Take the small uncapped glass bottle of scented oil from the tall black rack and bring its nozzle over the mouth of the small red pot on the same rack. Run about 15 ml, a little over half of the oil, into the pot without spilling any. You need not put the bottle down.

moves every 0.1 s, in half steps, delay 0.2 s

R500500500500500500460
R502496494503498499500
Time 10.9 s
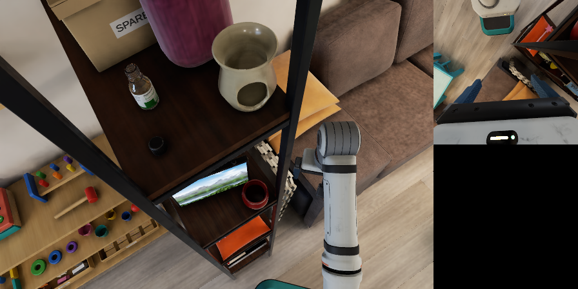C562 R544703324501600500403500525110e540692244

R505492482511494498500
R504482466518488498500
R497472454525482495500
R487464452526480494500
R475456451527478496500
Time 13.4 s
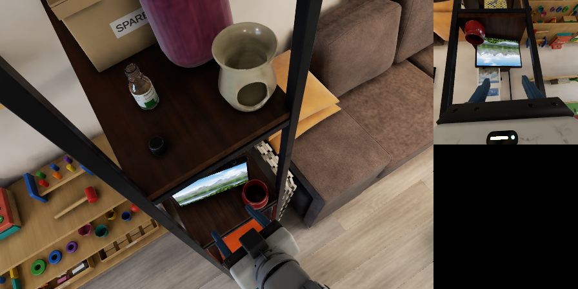C562 R489649286452556567419500441070e553691205

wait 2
R500498500
R500490500e501492498
R500480500e502482497
R500472500e502472497
R500466500e502464497
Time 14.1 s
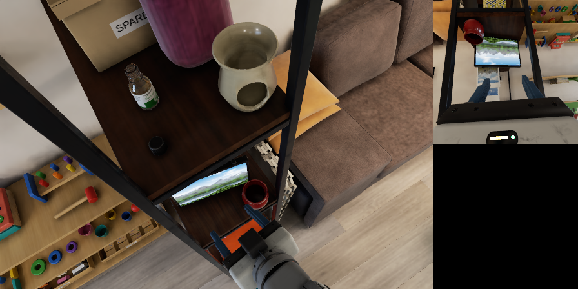C562 R489648286451556567419500441070e552691206

R499456502e501458498
R502448501e496454502
R502442501e492454509
R500448500e495456504
R499452502e499456502
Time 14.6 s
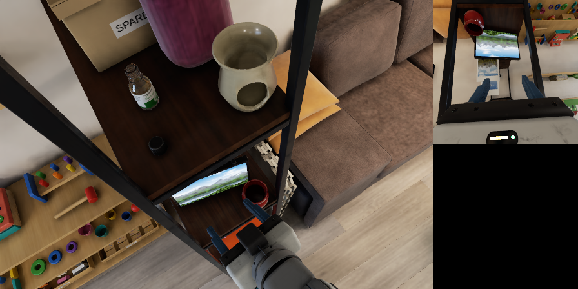C562 R489638286451556567419500441070e552680206

R500456500e502456497
R500456500e502456497
R500456500e502456497
R501452498e501456498
R500452500e501456498
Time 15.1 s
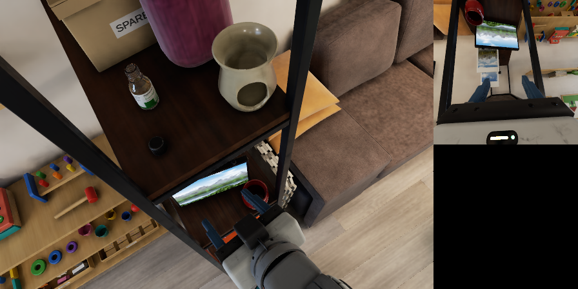C562 R489625286451556567419500441070e551668207

R500454500e501456498
R500454500e500456500
R500454500e500456500
R500454500e500456500
R499454502e500456500
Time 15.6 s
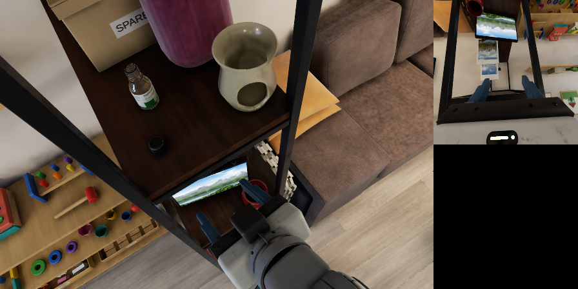C562 R489613286451556567419500441070e551656207

R500454500e501456498
R500458500e503456495
R500456500e502456497
R500454500e501456498
R500454500e500456500
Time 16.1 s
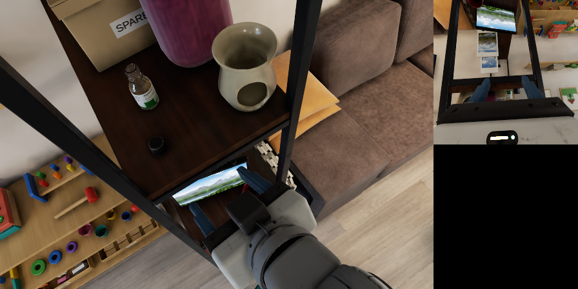C562 R489601286451556567419500441070e551644207

R500456500e501458498
R500456500e501458498
R500458500e502458497
R500462500e506458492
R500470500e508464488
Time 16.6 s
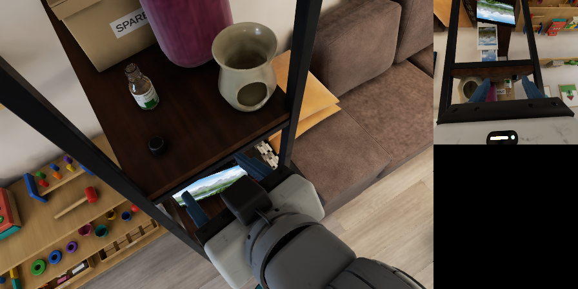C562 R489589286451556567419500441070e552632207

R500480500e506476492
hold
hold
hold
hold
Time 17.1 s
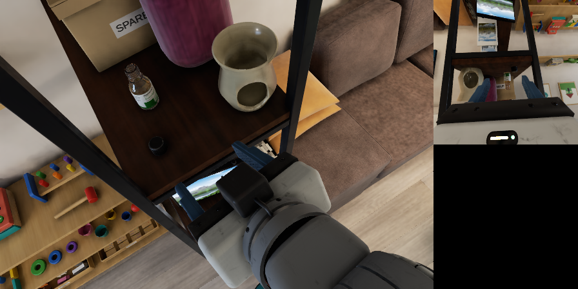C562 R489583286451556567419500441070e553624205

R484498523502500501500
R464500548
R451504568
R449504571
R450502570
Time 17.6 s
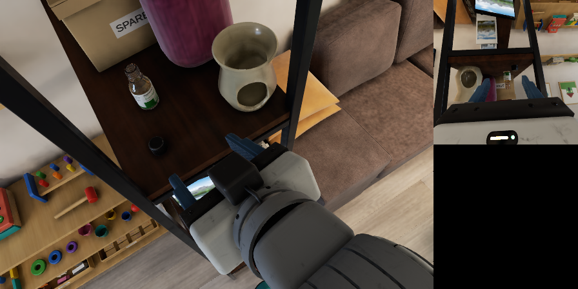C562 R485582291451556567419500441070e550624208

R449502567
R450502565
R459502557
R477500533
hold
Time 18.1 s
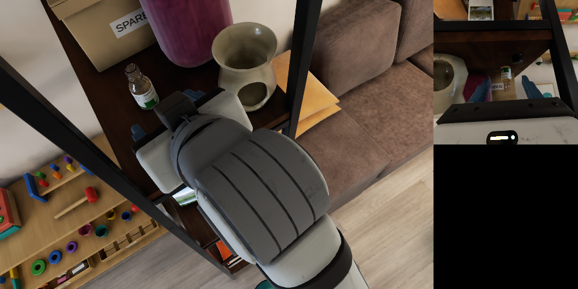C562 R472584309451556567419500441070e538622223

R501498498
hold
R497502505
R489516516
R477530530
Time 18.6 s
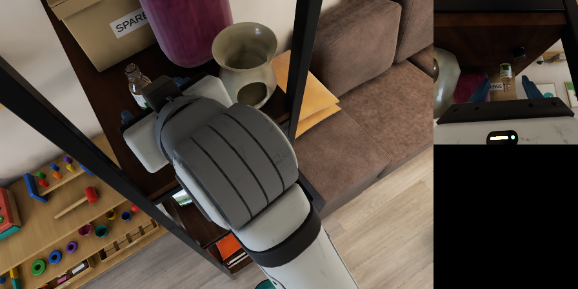C562 R469584313451556567419500441070e534622227

R468538543
R466536547499500502488
R474524538
R484512523500500500500
R492504512
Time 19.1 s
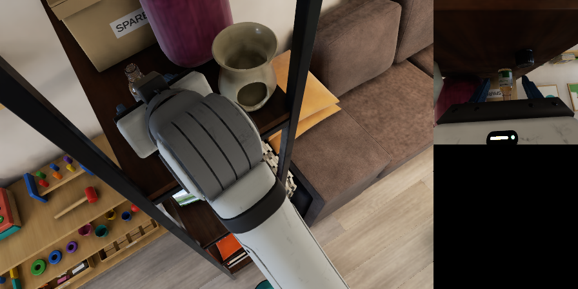C562 R462591321451556567419500441070e533623229

hold
hold
R501500498500500500460
R501500498500500500460
R500500500500500500460
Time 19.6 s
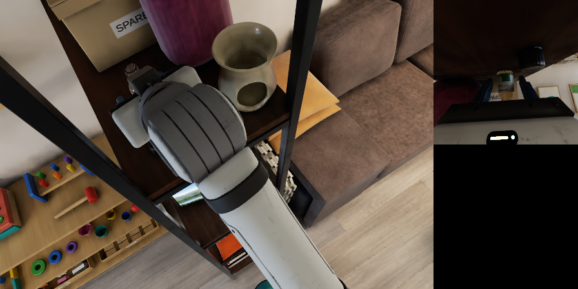C562 R460593325451556567419500441058e531623231

R500498500500500500460
hold
hold
hold
hold
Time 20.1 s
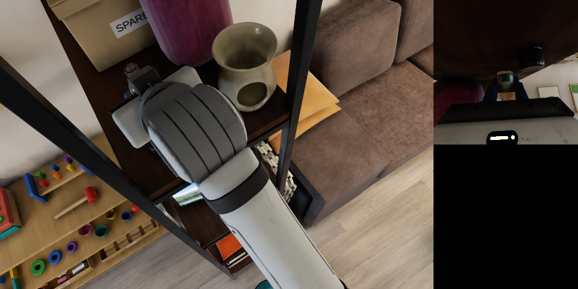C562 R460593325451556567419500441031e531623231

R513482487
R528462473
R551448455
R567448442500502500500
R578454432500504500500
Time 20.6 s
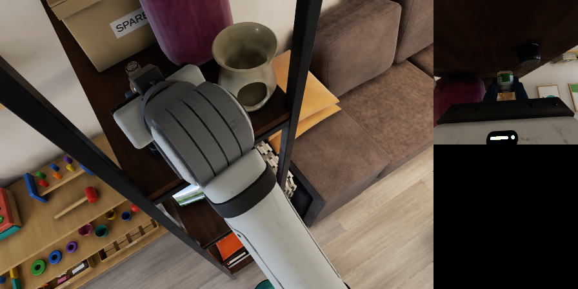C562 R463589322451556567419500441031e531623231

R583460428500504500500
R585466430500506500500
R581476435500510500500
R561502454497518501500
R540526474494526505500
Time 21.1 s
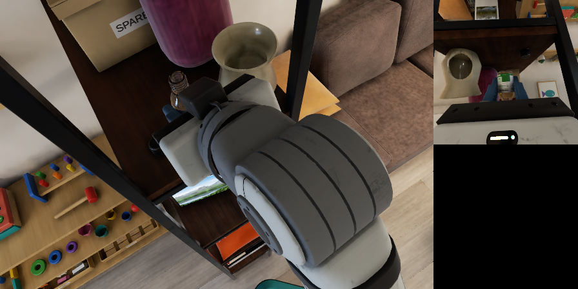C562 R483577305453555569417499444031e539622221

R533532477487528513500
R539524468484526520500
R530514467480520525500
R510508475481514528500
R496506488482510526500
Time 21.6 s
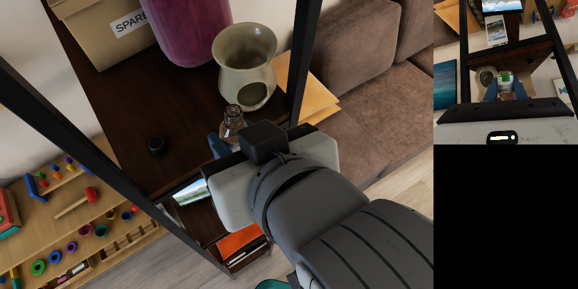C562 R496582296463557573408488463031e548623208

R495504489484508523500
R499500487488504521500
R497500491491502516500
R498500496
hold
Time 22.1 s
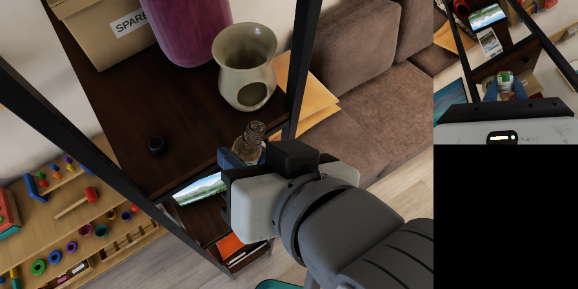C562 R497583291456559568411462475031e549624204

hold
R500500500
R499504502
R499508502e500510500
R500514500e501518503
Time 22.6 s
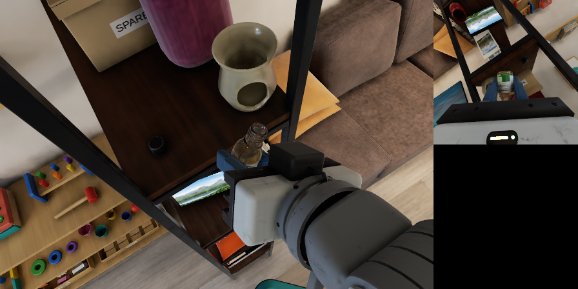C562 R496583290454559567412459476031e549624203

R501522498e498526503
R500530500e499532502
R500536500e499538502
R500540500e500542500
R500546500e502544497
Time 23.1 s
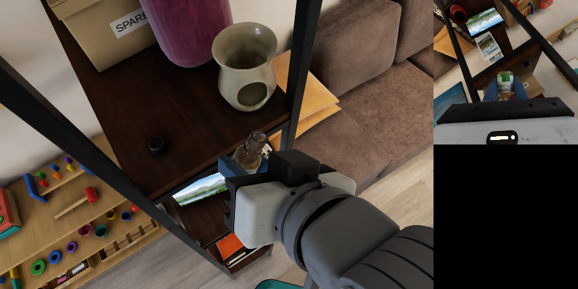C562 R496588290454559567412459476031e549629203

R500552500e506546492
R500552500e506546492
R501546498e502544497
R500544500e501544498
R500542500e500542500
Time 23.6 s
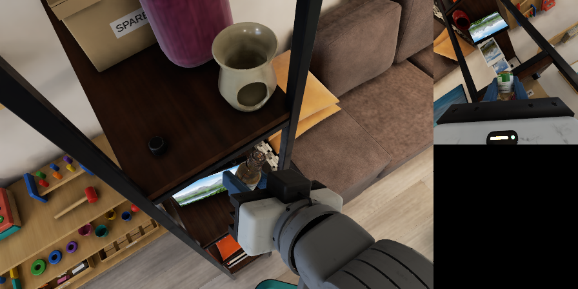C562 R496601290454559567412459476031e549641202

R500538500e499542502
R500538500e499542502
R500542500e501542498
R500542500e501542498
R501540498e500542500
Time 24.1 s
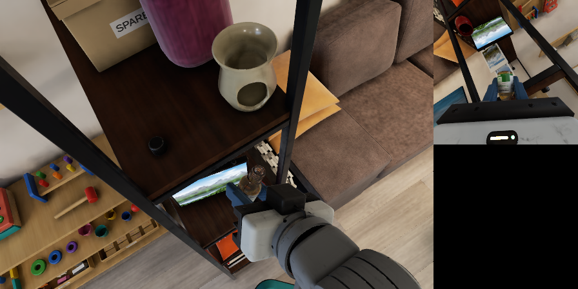C562 R496612290454559567412459476031e549652202

R500542500e500542500
R500542500e500542500
R500540500e499542502
R500540500e499542502
R502540501e499542502
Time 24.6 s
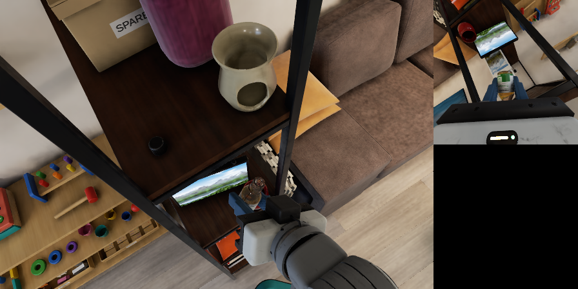C562 R496624290454559567412459476031e550663202

R502540501e499542502
R500542500e501542498
R500540500e502540501
R500538500e499540502
R500542500e500542500
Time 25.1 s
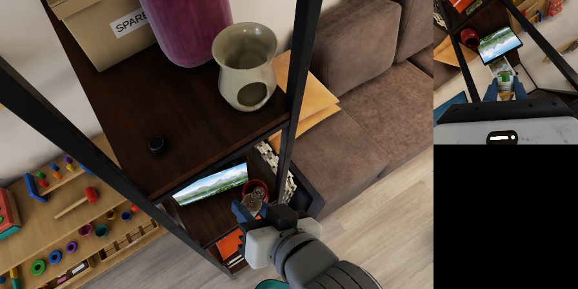C562 R496634290454559567412459476031e549674202

R500544500e501544498
R501540498e499542502
R500540500e500542500
R499542502e500542500
R500542500e501542498
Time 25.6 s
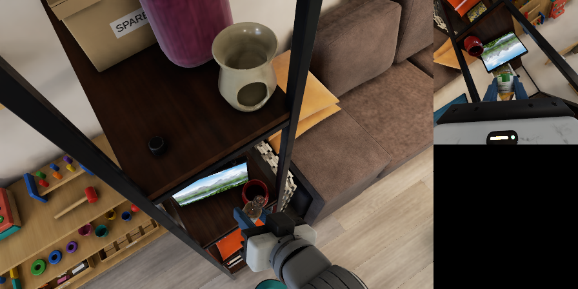C562 R496645290454559567412459476031e549685202

R501540498e500542500
R500540500e499542502
R500540500e499542502
R500540500e499542502
R500542500e500542500
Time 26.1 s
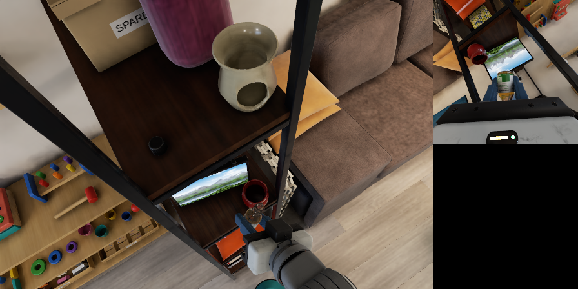C562 R496656290454559567412459476031e549696202

R500544500e501542498
R500542500e501542498
R501538498e499542502
R500540500e499542502
R500542500e500542500
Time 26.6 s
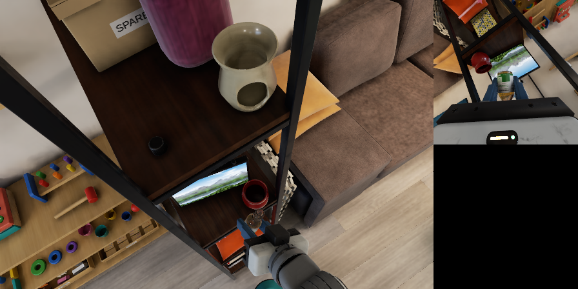C562 R496668290454559567412459476031e549707202

R500542500e500542500
R500536500e497542505
R500530500e494540513
R500524500e496530509
R500516500e498520503
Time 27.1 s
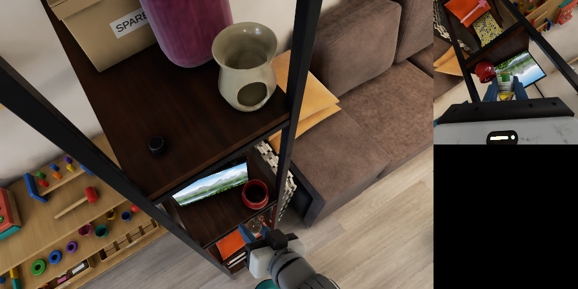C562 R496678290454559567412459476031e549718202

R500510500e500508500
hold
hold
hold
R493502517496502509500
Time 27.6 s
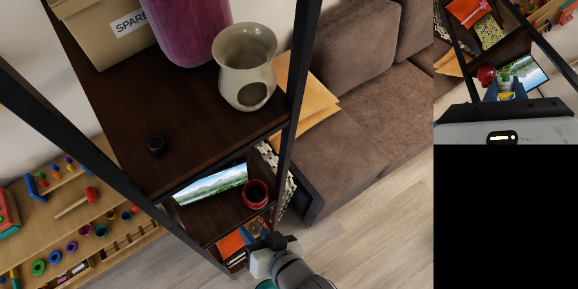C562 R496682290454559567412459476031e548723204

R486502534490502518500
R480504550487500525500
R478502550487500530500
R476502549486500531500
R476506546486500531500
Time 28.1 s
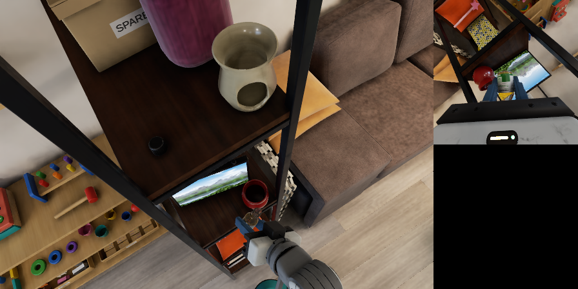C562 R494682296448557564417448479031e545722206

R477506540486500531500
R478506531486500531500
R480508522486500531500
R483508515486498531500
R487504505486498531500
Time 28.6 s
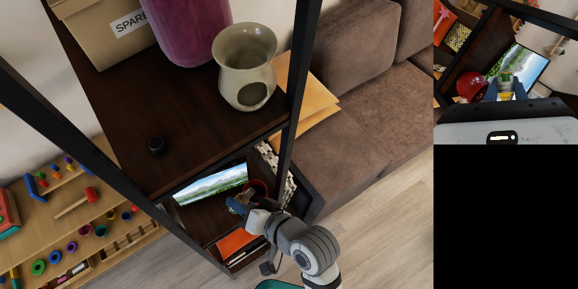C562 R488684307433549556435425488031e541721211

R489504502484500530500
R492504497486500527500
R493504495487500525500
R495502497490500522500
R496500499490500518500
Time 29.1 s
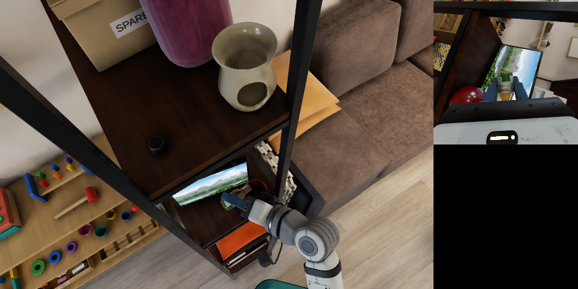C562 R484685309421536550459409500031e541722208

R498500499491500516500
R498500499491500516500
R498498499491500516500
R498498499490500518500
R498500499490500518500
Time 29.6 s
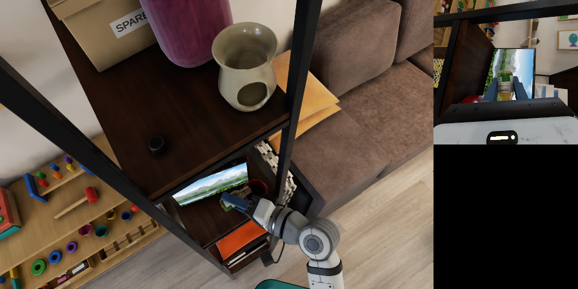C562 R483686309416526548475404508031e541722204

R498500499491500516500
R500500500491500516500
R500498500493500517500
hold
R500500500498500503500
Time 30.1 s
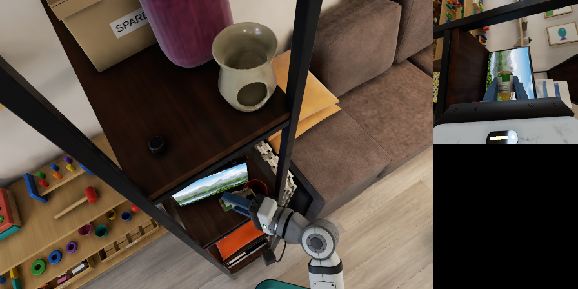C562 R483686309413517546490402517031e541723202

hold
hold
hold
hold
hold
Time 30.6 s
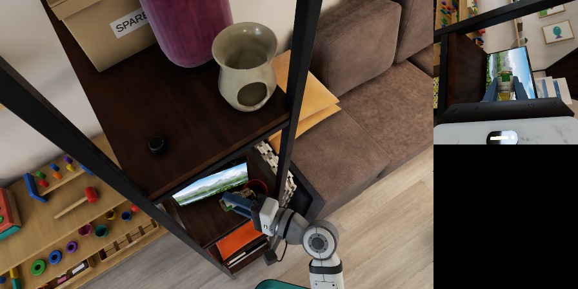C562 R483686309412514546495402519031e541723201

hold
hold
hold
hold
hold
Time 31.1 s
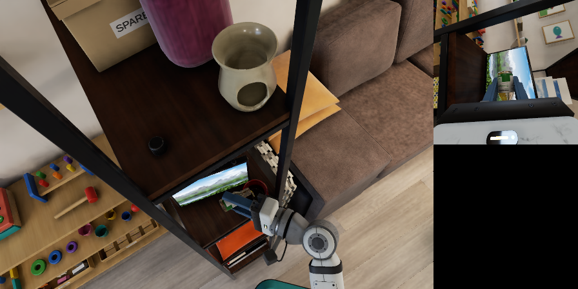C562 R483686309412514546495402519031e541723201

hold
hold
hold
hold
hold
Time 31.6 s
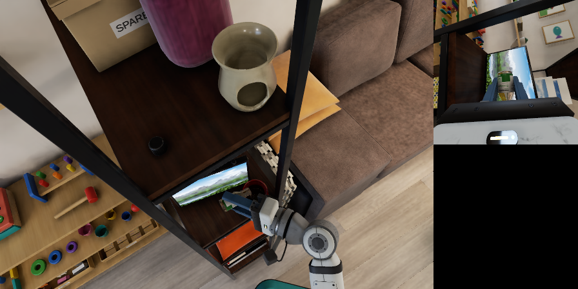C562 R483686309412514546495402519031e541723201

hold
hold
hold
hold
hold
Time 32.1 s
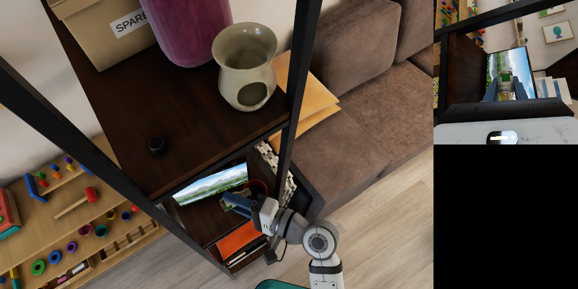C562 R483686309412514546495402519031e541723201

hold
hold
hold
R500500500501500498500
R500500500507500486500
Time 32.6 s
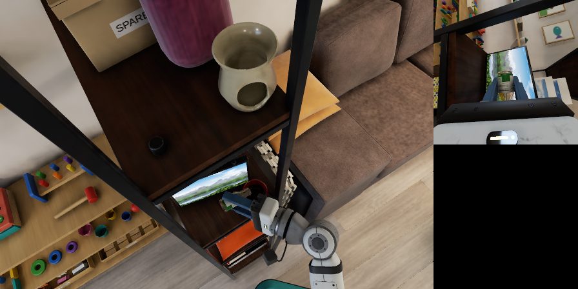C562 R483686309412514546495402519031e541723201

R502500501514500473500
R503500502517500468500
R503500502518500466500
R504498501518500466500
R505496503518500466500
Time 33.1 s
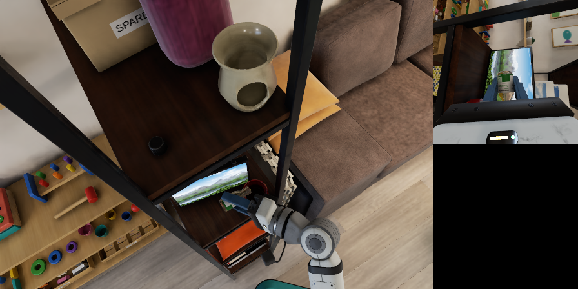C562 R483686309415523547479403511031e541723204

R503496502517500468500
R502498501515500467500
R498500499515500467500
R497502498518502466500
R495504497518502466500
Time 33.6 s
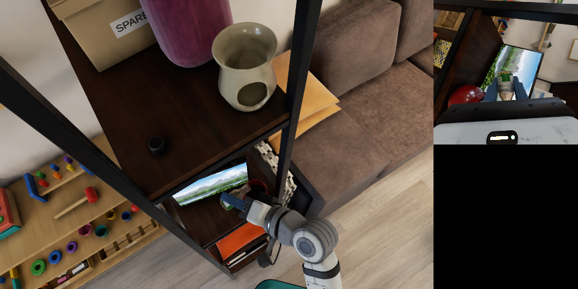C562 R484685309425540552451413495031e541722209

R492506497515500467500
R492506497515500467500
R492506497517500468500
R492508494517500468500
R491510496515502467500
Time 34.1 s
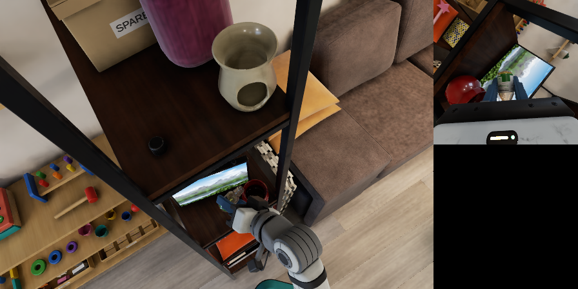C562 R482686309439553560427434484031e542721213

R492512497515502467500
R492512497517500468500
R494516498517500468500
R494518498517502468500
R497520498517502468500
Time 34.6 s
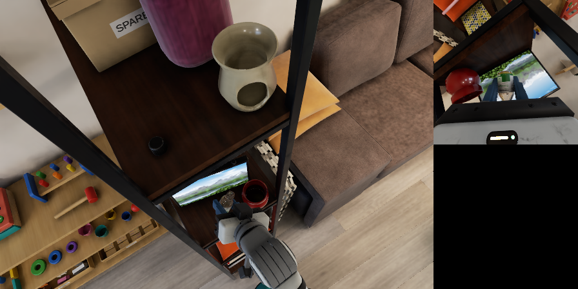C562 R480689308456558569411462476031e544721215

R497524498515500467500
R498524499515500471500
R500522500511500476500
R503512499507500486500
hold
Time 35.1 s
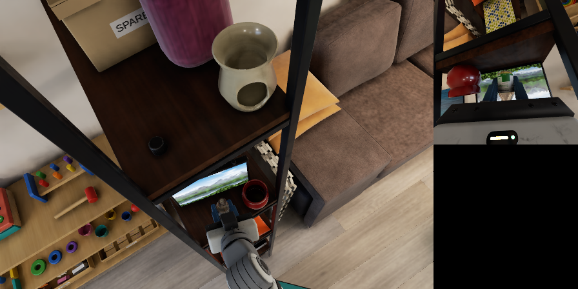C562 R479695307474557578404493473031e547722214

hold
R500500500
hold
hold
hold
